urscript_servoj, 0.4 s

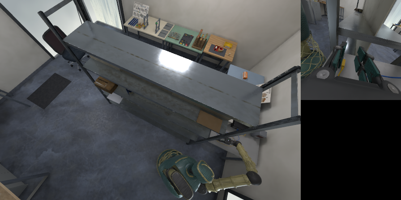R joints 133 16 20 96 40 -78 53, 688 -3 80, -46 83 -31, 88 46 -8, 34. Torso joints 417. Base. Camera -221 441 1776, 26 33 -91, 80 -60 2
servoj([2.3197, 0.2826, 0.3472, 1.6717, 0.7043, -1.3552, 0.9235])
rq_move(177)
set_torso([0.417])
set_base([0.000, 0.000, 0.0000])

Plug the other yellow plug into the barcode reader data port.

servoj([2.3200, 0.2903, 0.3537, 1.6579, 0.5873, -1.3927, 0.8575])
set_base([0.000, 0.000, -0.0001])
